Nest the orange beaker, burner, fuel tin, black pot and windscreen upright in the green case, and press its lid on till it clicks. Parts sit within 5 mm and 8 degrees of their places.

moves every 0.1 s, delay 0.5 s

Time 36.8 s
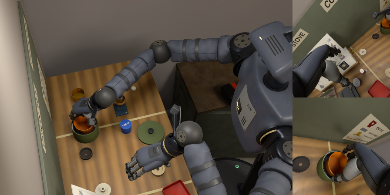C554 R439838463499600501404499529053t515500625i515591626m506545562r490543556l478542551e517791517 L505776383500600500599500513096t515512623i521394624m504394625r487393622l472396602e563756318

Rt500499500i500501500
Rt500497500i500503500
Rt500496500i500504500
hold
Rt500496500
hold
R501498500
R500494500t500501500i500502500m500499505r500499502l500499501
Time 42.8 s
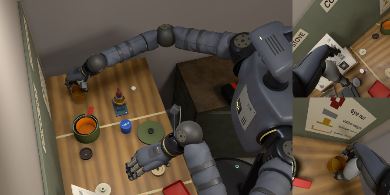C554 R429835502499600500404499529036t515510624i515578625m506544567r490540559l478540553e523787536 L505776383500600500599500513096t515512623i521394624m504394625r487393622l472396602e563756318

R511504462
R509508470m500501500r500501499
R506508481
R503505489499500500500
R501503496
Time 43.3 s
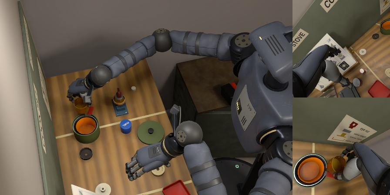C554 R436826477500600500404500529036t515510624i515578625m506544564r490541557l478541551e518785526 L505776383500600500599500513096t515512623i521394624m504394625r487393622l472396602e563756318

hold
hold
hold
R499501500501500500500
R499503500502500501500
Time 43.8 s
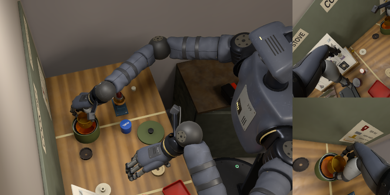C554 R440829462500600500404500529037t515510624i515578625m506545563r490542556l478542551e516787518 L505776383500600500599500513096t515512623i521394624m504394625r487393622l472396602e563756318

R499505500
R500506500
R500506501
R500508501
R500510500
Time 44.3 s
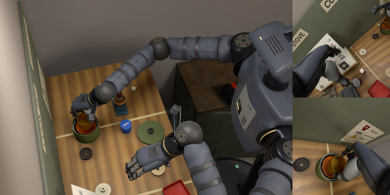C554 R440830462500600501404500529037t515510624i515578625m506545563r490542556l478542551e516787518 L505776383500600500599500513096t515512623i521394624m504394625r487393622l472396602e563756318

R500512500
R500512500
R500511500
R500507500
R500505500
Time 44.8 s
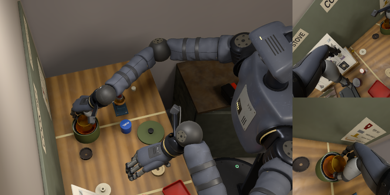C554 R440833463499600501404499529037t515510624i515578625m506545563r490542556l478542551e516789517 L505776383500600500599500513096t515512623i521394624m504394625r487393622l472396602e563756318

hold
hold
hold
Rt500506500i500494499
Rt499500500i500499500
